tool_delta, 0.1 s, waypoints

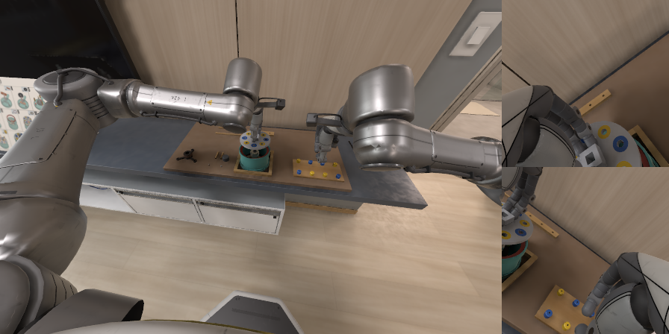R 190 312 357, 0 100 0, 15 0 99, 3, tips 17 37 122, 18 65 124, 7 47 80, -11 43 71. L 14 334 486, 0 100 1, -14 0 -99, 20, tips 15 -31 134, 25 -67 135, 6 -67 135, -11 -47 60. Base. Head 9 45. Camera 481, 0 71 70, 100 0 0

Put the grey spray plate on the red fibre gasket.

R501500500500499499499i500499500m500500500r500500499 L501501505500500500485t500487497i499507498m500507498r500501501 B500500500 E501500
